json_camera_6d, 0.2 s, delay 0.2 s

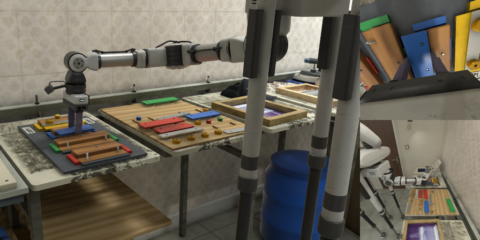R -359 25 1368, -8 96 25, -58 -25 78, 54. Base. Camera 478, 3 -96 -29
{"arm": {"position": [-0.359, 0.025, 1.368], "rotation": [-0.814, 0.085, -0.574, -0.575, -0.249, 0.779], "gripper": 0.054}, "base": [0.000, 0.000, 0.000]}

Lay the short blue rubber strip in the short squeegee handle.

{"arm": {"position": [-0.359, 0.026, 1.368], "rotation": [-0.814, 0.085, -0.575, -0.576, -0.249, 0.779], "gripper": 0.069}, "base": [0.000, 0.000, 0.000]}
